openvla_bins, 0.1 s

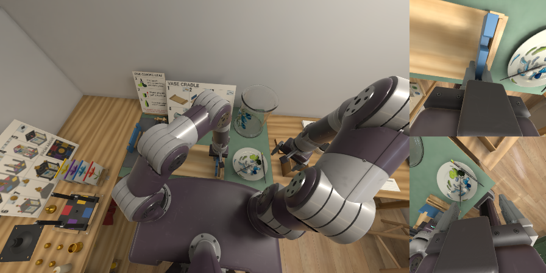R 352 104 681, 0 50 87, 70 62 -35, 94. L 71 123 871, 0 50 87, 99 9 -5, 16. Base. Head 6 60. Camera 895, 0 -50 -87

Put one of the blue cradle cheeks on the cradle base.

128 128 128 128 128 128 255 132 128 128 128 128 128 0 128 128 128 128 128
